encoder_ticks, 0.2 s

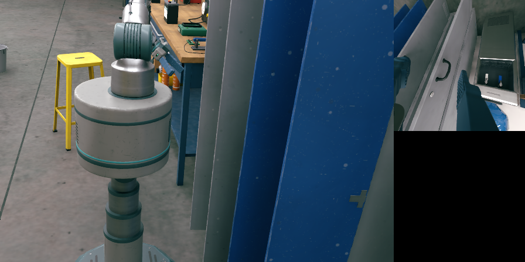R joints -81 65 75 127 -75 -39, 312 555 947, 71 -39 -58, 48 88 -1, 89. Torso joints 293. Camera -100 -1424 1583, 23 87 -43, 97 -22 8
1128,2789,2897,3497,1200,1599,89,293

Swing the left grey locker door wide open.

1111,2783,2896,3502,1194,1596,90,293
